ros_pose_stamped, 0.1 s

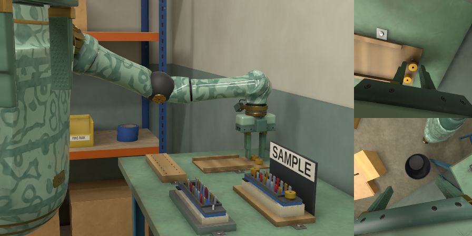R 341 -482 337, 0 0 -100, 0 100 0, 110. L 578 475 27, 1 0 -100, 92 40 1, 33. Base. Camera 528 -878 384, -14 97 -18, 99 14 1
right_pose: {position: {x: 0.3407, y: -0.4823, z: 0.3369}, orientation: {x: 0.000, y: -1.000, z: 0.000, w: 0.000}}
right_gripper: {position: 0.1100}
left_pose: {position: {x: 0.5776, y: 0.4752, z: 0.0266}, orientation: {x: 0.548, y: 0.837, z: 0.003, w: 0.005}}
left_gripper: {position: 0.0334}
base: {forward: 0.0000, left: 0.0000, turn_left: 0.000}

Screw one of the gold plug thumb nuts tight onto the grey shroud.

left_pose: {position: {x: 0.5774, y: 0.4752, z: 0.0264}, orientation: {x: 0.548, y: 0.837, z: 0.003, w: 0.005}}
left_gripper: {position: 0.0001}
